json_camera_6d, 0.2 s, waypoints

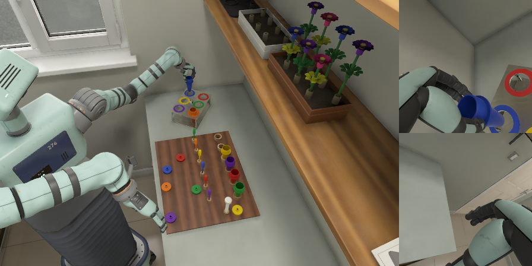R -139 240 772, -1 67 74, 83 41 -37, 81, tips 13 -10 103, 18 89 104, 3 90 105. L -56 -300 1512, -1 68 73, -73 50 -47, 31, tips 12 -17 104, 17 -60 105, 3 -61 105. Base. Camera 1096, 1 -67 -74
{"right": {"position": [-0.139, 0.240, 0.772], "rotation": [0.552, -0.613, 0.566, 0.834, 0.411, -0.368], "gripper": 0.081, "thumb": [0.013, -0.010, 0.103], "index": [0.018, 0.089, 0.104], "middle": [0.003, 0.090, 0.105]}, "left": {"position": [-0.056, -0.300, 1.512], "rotation": [0.688, 0.537, -0.489, -0.726, 0.498, -0.474], "gripper": 0.031, "thumb": [0.012, -0.017, 0.104], "index": [0.017, -0.060, 0.105], "middle": [0.003, -0.061, 0.105]}, "base": [0.000, 0.000, 0.000]}

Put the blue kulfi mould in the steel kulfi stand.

{"right": {"position": [-0.139, 0.240, 0.772], "rotation": [0.552, -0.613, 0.566, 0.834, 0.412, -0.367], "gripper": 0.081, "thumb": [0.013, -0.010, 0.103], "index": [0.018, 0.089, 0.104], "middle": [0.003, 0.090, 0.105]}, "left": {"position": [-0.056, -0.297, 1.516], "rotation": [0.691, 0.538, -0.483, -0.722, 0.505, -0.472], "gripper": 0.016, "thumb": [0.014, -0.027, 0.102], "index": [0.017, -0.053, 0.103], "middle": [0.003, -0.057, 0.104]}, "base": [0.000, 0.000, 0.000]}
